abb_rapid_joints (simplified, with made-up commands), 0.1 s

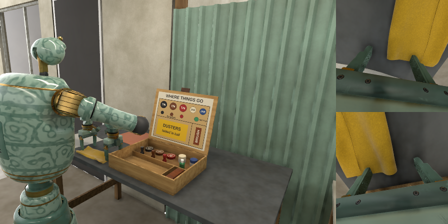R joints 73 34 -95 113 93 -98 21, 382 -114 17, 1 0 -100, 100 2 1, 93. L joints 77 36 -101 116 91 -93 24, 371 126 16, 1 0 -100, -100 -2 -1, 83. Torso joints 321. Base. Camera -423 -1101 599, 78 58 -23, 60 -80 4
T_ROB_R: MoveAbsJ [72.8,33.5,-95.3,112.9,92.6,-97.7,21.4], v10, fine, tool0;
T_ROB_R: g_MoveTo 92.6;
T_ROB_L: MoveAbsJ [77.0,35.7,-101.1,115.9,91.4,-92.7,24.0], v10, fine, tool0;
T_ROB_L: g_MoveTo 83.1;
Set_torso [321.1];
Set_base [0.0,0.0,0.0];

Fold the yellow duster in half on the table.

T_ROB_R: MoveAbsJ [72.9,33.4,-95.1,112.1,92.7,-97.6,20.7], v40, fine, tool0;
T_ROB_R: g_MoveTo 83.7;
T_ROB_L: MoveAbsJ [76.9,35.5,-101.0,115.4,91.5,-92.6,23.5], v20, fine, tool0;
T_ROB_L: g_MoveTo 79.1;
Set_base [-0.1,0.1,0.0];
